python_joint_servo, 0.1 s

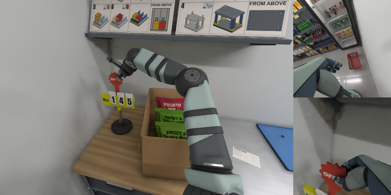R joints 138 42 43 65 50 -2 6, 677 -430 1281, 57 30 -77, 50 -87 3, 1, tips 13 32 104, 20 45 105, 6 45 105, -9 36 47. L joints 160 -12 -77 79 64 -95 20, 201 475 1459, 36 5 -93, 83 -47 30, 81, tips 13 10 103, 18 -89 104, 3 -89 105, -11 -90 102. Torso joints 821. Base. Head -47 33. Camera 115 -66 1575, 57 -61 -54, -73 -68 0
right.servo_j([2.405, 0.731, 0.743, 1.132, 0.875, -0.034, 0.096])
right.gripper.move(0.001)
right.move_thumb(0.013, 0.032, 0.104)
right.move_index(0.020, 0.045, 0.105)
right.move_middle(0.006, 0.045, 0.105)
right.move_ring(-0.009, 0.036, 0.047)
left.servo_j([2.795, -0.209, -1.350, 1.386, 1.119, -1.667, 0.342])
left.gripper.move(0.081)
left.move_thumb(0.013, 0.010, 0.103)
left.move_index(0.018, -0.089, 0.104)
left.move_middle(0.003, -0.089, 0.105)
left.move_ring(-0.011, -0.090, 0.102)
torso.move(0.821)
base.move(0.000, 0.000, 0.000)
head.move(-0.819, 0.573)

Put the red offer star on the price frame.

right.servo_j([2.400, 0.737, 0.742, 1.147, 0.869, -0.022, 0.103])
right.gripper.move(0.000)
right.move_thumb(0.014, 0.042, 0.101)
right.move_index(0.019, 0.040, 0.103)
right.move_middle(0.005, 0.040, 0.103)
